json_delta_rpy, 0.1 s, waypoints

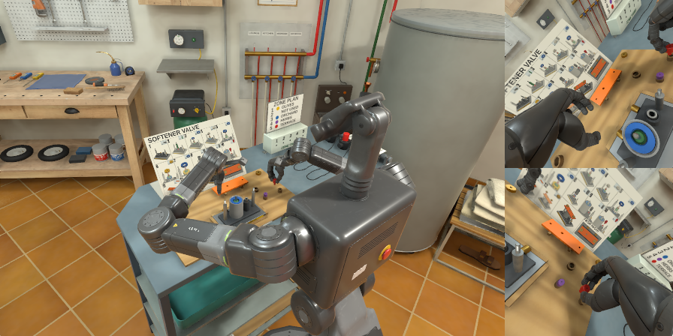R 484 -210 104, 0 0 -100, 100 7 0, 8, tips 15 34 124, 24 58 126, 6 57 125, -10 40 61, -21 40 55. L 537 42 142, 0 -1 -100, -89 46 0, 43, tips 15 -18 125, 24 -76 125, 6 -75 125, -10 -40 66, -21 -39 59. Base. Camera -308 538 908, 65 -51 -57, -60 -80 3

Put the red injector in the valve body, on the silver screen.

{"right": {"position": {"x": -9.4, "y": 69.1, "z": 42.7}, "rotation": {"roll": -0.3, "pitch": 0.0, "yaw": -1.2}, "grip": 0.00, "thumb": {"thumb_x": 1.6, "thumb_y": 13.9, "thumb_z": -4.8}, "index": {"index_x": -1.8, "index_y": -8.8, "index_z": -3.0}, "middle": {"middle_x": -0.4, "middle_y": -6.8, "middle_z": -2.9}, "ring": {"ring_x": 0.0, "ring_y": 0.9, "ring_z": -3.8}, "little": {"little_x": -0.2, "little_y": 0.8, "little_z": -2.6}}, "left": {"position": {"x": 51.1, "y": 55.5, "z": -27.1}, "rotation": {"roll": 0.1, "pitch": -0.3, "yaw": -8.4}, "grip": 0.45, "thumb": {"thumb_x": 0.3, "thumb_y": 0.3, "thumb_z": 0.0}, "index": {"index_x": 0.0, "index_y": -0.3, "index_z": -0.2}, "middle": {"middle_x": 0.0, "middle_y": -0.1, "middle_z": 0.6}, "ring": {"ring_x": -0.1, "ring_y": -0.1, "ring_z": -0.4}, "little": {"little_x": 0.4, "little_y": 0.0, "little_z": 0.2}}}
